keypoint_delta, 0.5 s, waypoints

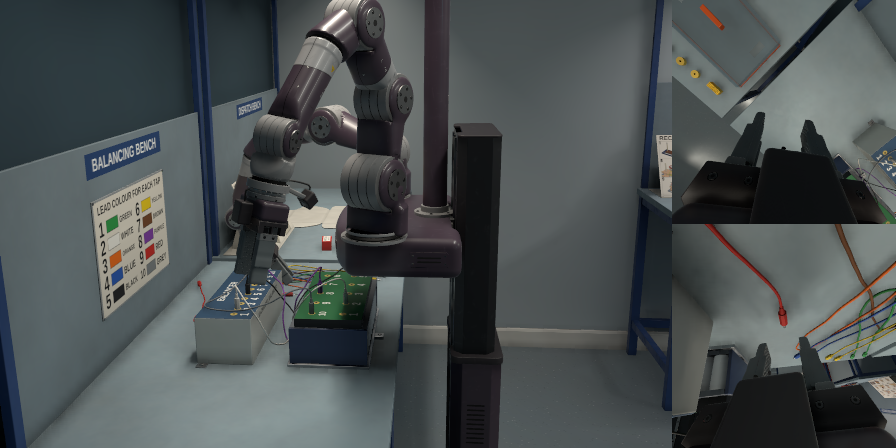R -149 635 1943, 58 81 3, -5 0 100, 40. L -146 357 1122, -23 97 -11, -48 -1 88, 50. Base. Camera 696, 0 24 97, 100 2 0

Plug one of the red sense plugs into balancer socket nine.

R452494515499507580447498565 L500500500499500500499500500 B500500500
